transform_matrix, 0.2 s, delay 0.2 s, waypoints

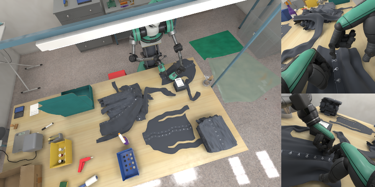R 536 46 58, 8 38 -92, 100 0 9, 47, tips 15 4 124, 15 87 125, 6 44 74, -10 40 66, -22 39 60. L 596 72 15, -35 -17 -92, -47 88 2, 0, tips 21 -44 80, 17 -48 125, 6 -43 75, -10 -40 66, -22 -39 60. Base. Camera 1425 -381 1450, -44 3 -90, 24 97 -8
right matrix: -0.040 0.996 0.085 0.536 0.925 0.004 0.380 0.046 0.378 0.094 -0.921 0.058; gripper: 0.047; thumb: 0.015 0.004 0.124; index: 0.015 0.087 0.125; middle: 0.006 0.044 0.074; ring: -0.010 0.040 0.066; little: -0.022 0.039 0.060
left matrix: -0.808 -0.471 -0.353 0.596 -0.438 0.882 -0.172 0.072 0.393 0.016 -0.920 0.015; gripper: 0.000; thumb: 0.021 -0.044 0.080; index: 0.017 -0.048 0.125; middle: 0.006 -0.043 0.075; ring: -0.010 -0.040 0.066; little: -0.022 -0.039 0.060
base: 0.000 0.000 0.000

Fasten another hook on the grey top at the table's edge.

right matrix: -0.041 0.999 0.004 0.542 0.927 0.036 0.375 0.048 0.374 0.019 -0.927 0.047; gripper: 0.022; thumb: 0.015 0.021 0.125; index: 0.015 0.069 0.125; ring: -0.010 0.040 0.067
left matrix: -0.806 -0.472 -0.357 0.596 -0.441 0.881 -0.169 0.072 0.394 0.021 -0.919 0.010; thumb: 0.021 -0.045 0.081; index: 0.015 -0.060 0.127; ring: -0.010 -0.040 0.067
